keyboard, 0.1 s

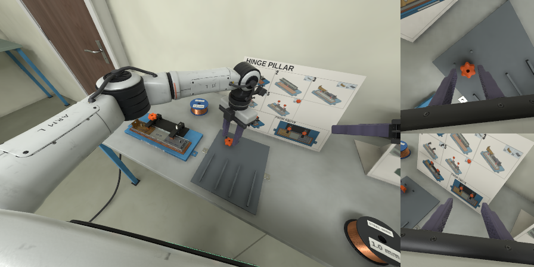R 422 269 259, -3 71 71, 100 -1 5, 68. L 124 425 360, 1 100 0, 55 0 -83, 50. Base. Head 12 48. Camera 1333, 0 74 67, 100 0 0

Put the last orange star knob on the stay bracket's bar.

L> f6
